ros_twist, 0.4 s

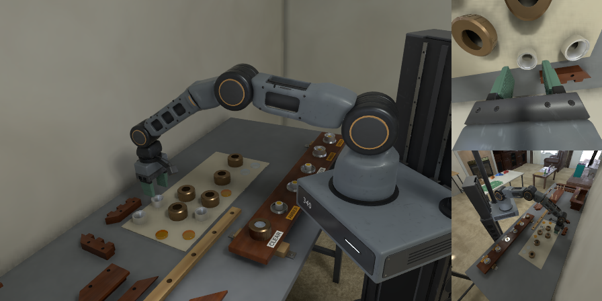R 498 -421 870, 0 1 -100, 79 62 0, 53. Base. Camera 602 584 1474, -29 -85 -45, -93 36 -6

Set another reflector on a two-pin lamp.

twist: {linear: {x: 0.000, y: 0.000, z: -0.010}, angular: {x: 0.00, y: 0.00, z: 0.00}}
gripper: {position: 0.053}
cmd_vel: {linear: {x: 0.000, y: 0.000}, angular: {z: 0.000}}
